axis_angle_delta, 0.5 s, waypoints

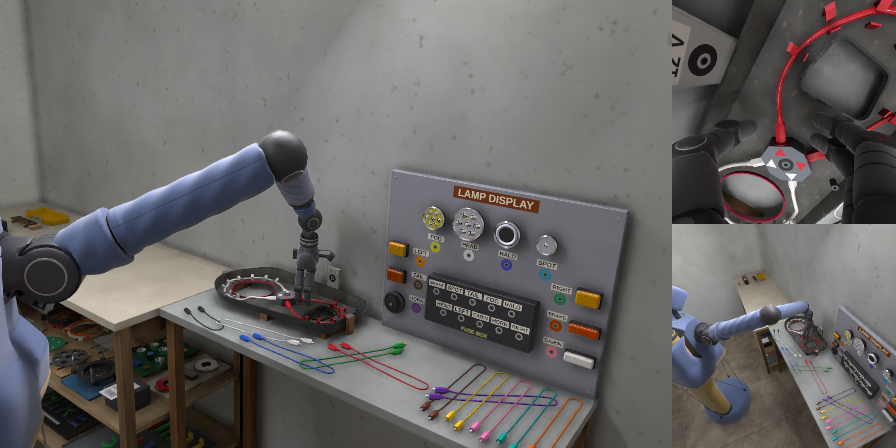R 541 -881 66, 13 -1 -99, -93 34 -13, 70, tips 0 -46 173, 15 47 176, -15 47 176. Base. Camera -1272 -596 832, 94 -19 -28, -19 -98 4

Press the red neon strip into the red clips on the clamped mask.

position: -4.3 -2.7 2.0; rotation: 0.40 0.11 -0.91 44.8; gripper: 7.8; thumb: 0.0 -0.5 0.3; index: 0.0 0.2 0.1; middle: 0.0 0.2 0.1
base: 0.0 0.0 0.0
